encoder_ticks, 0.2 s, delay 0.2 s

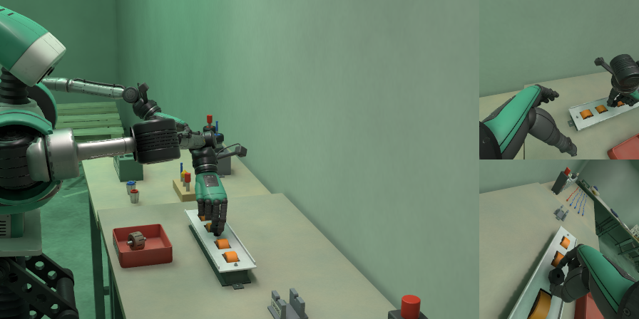R joints 99 0 -110 68 87 -107 154, 503 -25 74, 0 0 -100, 1 -100 0, 18, tips 14 23 124, 16 68 125, 7 45 63, -11 43 56, -22 42 51. L joints 35 96 -35 120 113 -34 27, 458 255 192, 0 -64 -77, -100 2 -2, 96, tips 15 12 123, 21 -105 124, 4 -106 126, -13 -107 122, -27 -101 104. Torso joints 284. Base. Camera 89 -1732 796, 25 92 -30, 96 -26 1
3178,2051,794,2819,3033,831,3803,18,14,23,124,16,68,125,7,45,63,-11,43,56,-22,42,51,2442,3135,1655,3412,3330,1667,2354,96,15,12,123,21,-105,124,4,-106,126,-13,-107,122,-27,-101,104,284,0,0,2048

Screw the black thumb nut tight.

3180,2053,794,2824,3032,833,3800,26,15,18,124,16,74,125,7,45,65,-11,42,58,-22,41,52,2442,3134,1655,3411,3330,1667,2354,96,15,12,123,21,-105,124,4,-106,126,-13,-107,122,-28,-104,103,284,0,0,2048
